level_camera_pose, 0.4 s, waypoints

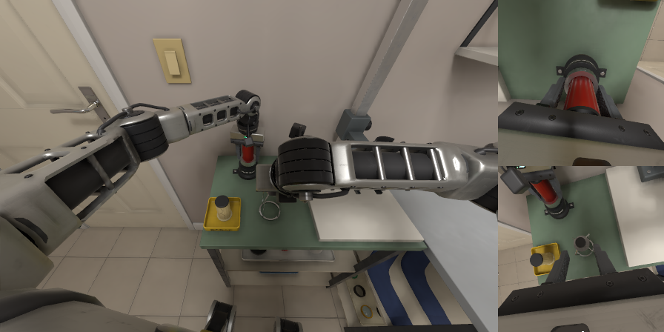R 70 326 256, 1 85 52, 100 0 0, 46. L -3 423 466, 1 100 0, -98 1 19, 58. Base. Head 11 45. Camera 507, 0 71 70, 100 0 0
R517581314501585552600500500046 L499606366501600500402501519058 B500500500 E500500

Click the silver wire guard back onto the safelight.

R517586317501585552600500500040 L499606366500600500402500521044 E500499
